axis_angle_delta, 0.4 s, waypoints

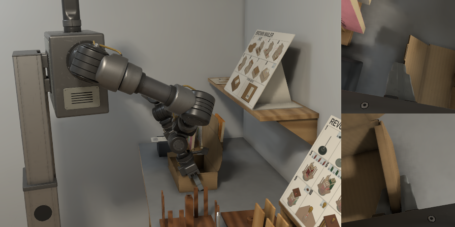R 488 -95 20, 41 -7 -91, -17 -99 1, 9. L 548 274 56, 43 -14 -89, -16 -98 7, 0. Base. Camera -111 -1597 711, 30 93 -23, 95 -31 -3

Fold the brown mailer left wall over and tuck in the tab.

right position: 0.4 -0.1 -1.1; rotation: -0.09 -1.00 0.01 2.9; gripper: 0.0
left position: -0.3 -3.9 1.0; rotation: -0.99 0.15 -0.04 12.1; gripper: 0.0
base: 0.0 0.0 0.0
